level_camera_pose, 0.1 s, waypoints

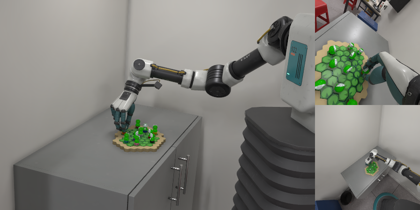R -86 566 1452, 0 100 0, -51 0 -86, 10, tips 14 34 125, 24 60 126, 6 59 126, -10 43 56, -22 42 51. Base. Camera 607, 2 31 95, 100 -7 0
R479642613500600500449500414010t500500500i500500500m500500500r500500500l500500500 B500500500

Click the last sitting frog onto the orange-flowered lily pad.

R479638613500600500449500414034t500483499i500517499m500518499r500497503l500498503
